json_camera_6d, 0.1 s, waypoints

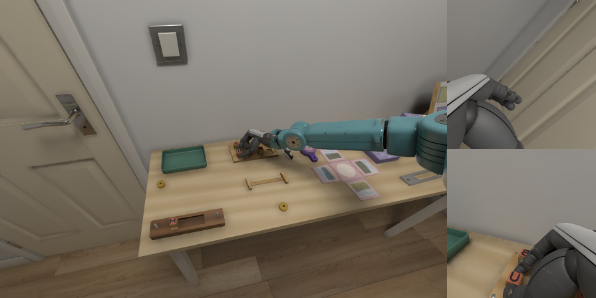R 63 10 663, -62 64 45, -20 -69 70, 6, tips 15 30 124, 15 61 126, 6 43 74. L -474 -114 57, -13 -62 77, 99 -17 3, 96, tips 15 12 123, 21 -106 124, 4 -106 125. Base. Head -11 44. Camera 502, 0 -71 -70
{"right": {"position": [0.063, 0.010, 0.663], "rotation": [-0.760, -0.341, -0.554, -0.201, -0.687, 0.698], "gripper": 0.006, "thumb": [0.015, 0.030, 0.124], "index": [0.015, 0.061, 0.126], "middle": [0.006, 0.043, 0.074]}, "left": {"position": [-0.474, -0.114, 0.057], "rotation": [-0.114, -0.765, -0.634, 0.985, -0.169, 0.027], "gripper": 0.096, "thumb": [0.015, 0.012, 0.123], "index": [0.021, -0.106, 0.124], "middle": [0.004, -0.106, 0.125]}, "base": [0.000, 0.000, 0.000], "head": [-0.196, 0.776]}

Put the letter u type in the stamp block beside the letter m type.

{"right": {"position": [0.063, 0.009, 0.663], "rotation": [-0.760, -0.337, -0.555, -0.206, -0.685, 0.699], "gripper": 0.000, "thumb": [0.016, 0.046, 0.119], "index": [0.018, 0.046, 0.120], "middle": [0.006, 0.043, 0.072]}, "left": {"position": [-0.474, -0.114, 0.056], "rotation": [-0.114, -0.764, -0.636, 0.985, -0.168, 0.025], "gripper": 0.096, "thumb": [0.015, 0.012, 0.123], "index": [0.021, -0.106, 0.124], "middle": [0.004, -0.106, 0.125]}, "base": [0.000, 0.000, 0.000], "head": [-0.180, 0.770]}
